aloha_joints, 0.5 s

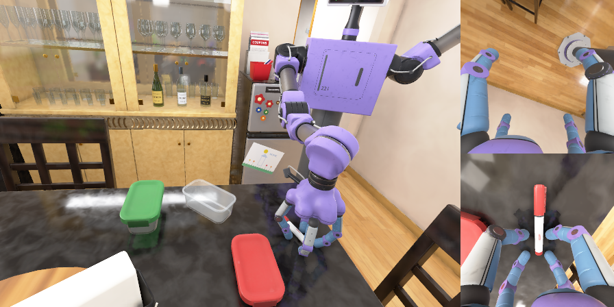R joints 58 -10 44 41 -129 -32, 762 -145 18, 0 0 -100, 9 100 0, 53, tips 0 -37 179, 37 0 179, 1 36 179, -36 0 179. L joints -1 138 117 -69 82 -95, 444 406 292, 0 0 -100, 0 -100 0, 195, tips 0 110 179, 110 0 179, 0 -110 179, -110 0 179. Camera 1229 -282 494, -87 -15 -48, -21 98 7
[-0.010, 2.415, 2.041, -1.200, 1.440, -1.658, 1.00, 0.000, 0.110, 0.179, 0.110, 0.000, 0.179, 0.000, -0.110, 0.179, -0.110, 0.000, 0.179, 1.012, -0.168, 0.774, 0.711, -2.243, -0.553, 0.27, 0.000, -0.037, 0.179, 0.037, 0.000, 0.179, 0.001, 0.036, 0.179, -0.036, 0.000, 0.179]

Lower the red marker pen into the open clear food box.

[-0.011, 2.416, 2.041, -1.200, 1.440, -1.658, 1.00, 0.000, 0.110, 0.179, 0.110, 0.000, 0.179, 0.000, -0.110, 0.179, -0.110, 0.000, 0.179, 1.008, -0.168, 0.780, 0.711, -2.244, -0.553, 0.20, 0.000, -0.028, 0.179, 0.029, 0.000, 0.179, 0.000, 0.029, 0.179, -0.028, 0.000, 0.179]
